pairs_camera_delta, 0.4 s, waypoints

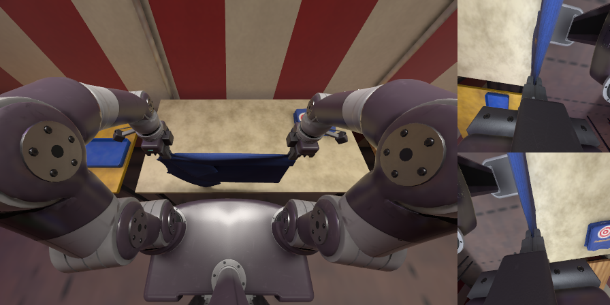R 220 10 580, 0 49 87, 1 -87 49, 4. L -214 6 582, 0 50 86, 1 86 -50, 4. Base. Head 0 60. Camera 916, 0 -50 -87

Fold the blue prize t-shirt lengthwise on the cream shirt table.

R: position x=+0 y=+7 z=-4 rotation rx=-0.3 ry=-0.5 rz=+0.0 grip=-3 | L: position x=+0 y=+7 z=-4 rotation rx=-0.1 ry=-0.3 rz=+0.2 grip=-4 | base forward=+0 left=+0 turn_left=+0.0
